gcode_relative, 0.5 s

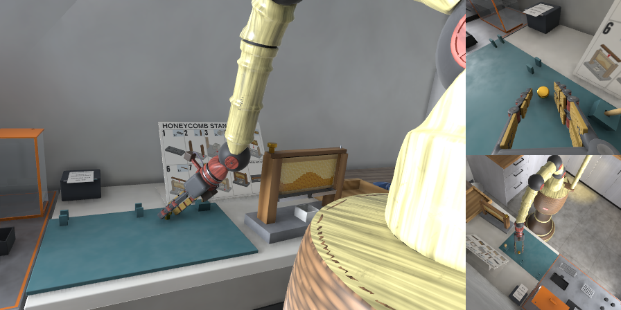R 720 -117 892, 66 24 -71, 34 -94 0, 50. Base. Camera 23 361 1272, 67 -70 -24, -71 -70 7

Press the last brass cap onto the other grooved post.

G91 G1 X-0.6 Y-0.1 Z0.1 A-0.2 B-0.3 C0.0 S6.8
